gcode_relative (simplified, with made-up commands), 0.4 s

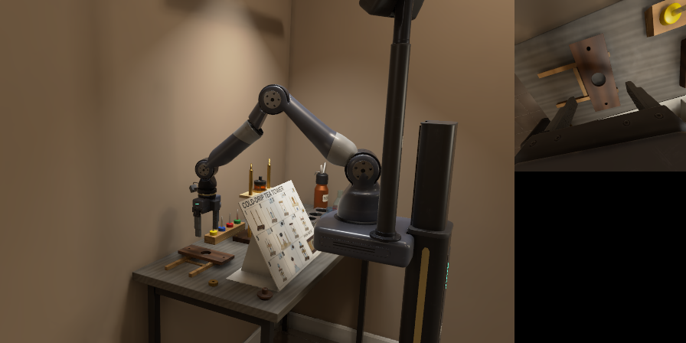R 565 156 113, -1 0 -100, -4 -100 0, 93. Base. Camera -305 1444 614, 46 -87 -18, -88 -47 3

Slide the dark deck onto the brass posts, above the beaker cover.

G91 G1 X-0.6 Y1.3 Z-47.7
